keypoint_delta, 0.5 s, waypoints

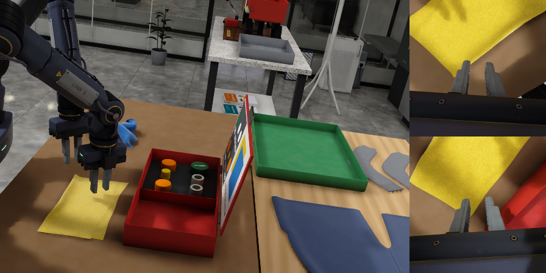R -185 642 1093, -3 100 7, 79 -2 61, 22. L -289 641 1229, 6 100 -6, -73 1 -68, 22. Base. Camera 1573, 5 39 92, 99 -13 0

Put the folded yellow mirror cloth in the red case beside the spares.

R525507547521499475483500503 L490510447527499495485500520 B500500500
